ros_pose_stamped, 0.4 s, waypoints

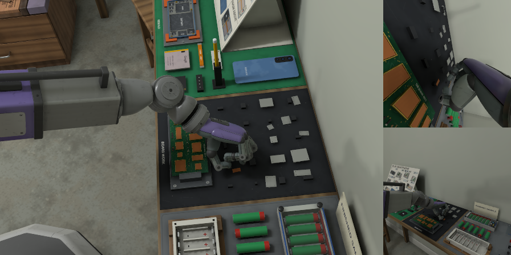R 720 -106 23, -3 -61 -79, 99 -11 4, 4, tips 17 31 104, 18 64 105, 6 36 87, -9 31 78, -18 32 70. Base. Camera 553 -608 908, 10 58 -81, 95 -30 -10
pose: {position: {x: 0.7200, y: -0.1061, z: 0.0226}, orientation: {x: 0.709, y: 0.626, z: -0.228, w: 0.230}}
gripper: {position: 0.0037}
thumb: {thumb_x: 0.0174, thumb_y: 0.0314, thumb_z: 0.1040}
index: {index_x: 0.0182, index_y: 0.0642, index_z: 0.1048}
middle: {middle_x: 0.0061, middle_y: 0.0360, middle_z: 0.0869}
ring: {ring_x: -0.0086, ring_y: 0.0311, ring_z: 0.0785}
little: {little_x: -0.0181, little_y: 0.0320, little_z: 0.0705}
base: {forward: 0.0000, left: 0.0000, turn_left: 0.000}

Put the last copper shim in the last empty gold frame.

pose: {position: {x: 0.7208, y: -0.1057, z: -0.0006}, orientation: {x: 0.722, y: 0.609, z: -0.236, w: 0.227}}
gripper: {position: 0.0039}
thumb: {thumb_x: 0.0173, thumb_y: 0.0313, thumb_z: 0.1040}
index: {index_x: 0.0176, index_y: 0.0638, index_z: 0.1050}
middle: {middle_x: 0.0065, middle_y: 0.0362, middle_z: 0.0868}
ring: {ring_x: -0.0095, ring_y: 0.0314, ring_z: 0.0780}
little: {little_x: -0.0182, little_y: 0.0324, little_z: 0.0712}
base: {forward: 0.0002, left: 0.0000, turn_left: 0.000}
